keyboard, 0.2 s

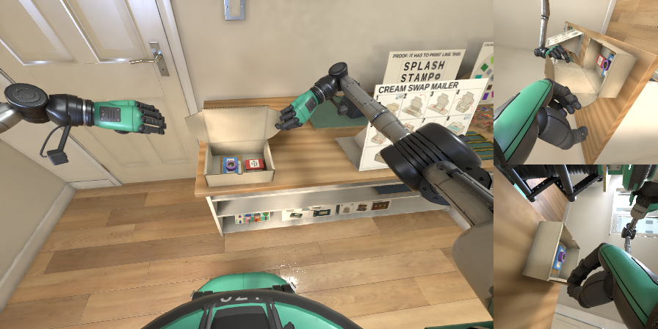R 120 364 472, -68 68 27, -37 0 -93, 0, tips 13 36 124, 20 48 124, 5 52 125, -10 43 56, -22 42 51. L -276 320 388, 18 77 61, -98 16 9, 30, tips 15 -24 124, 21 -69 125, 4 -69 125, -12 -70 122, -27 -72 109. Base. Head -4 45. Camera 1310, 1 78 63, 100 -1 0

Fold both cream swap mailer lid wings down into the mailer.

L> w11 i3 e13 j1
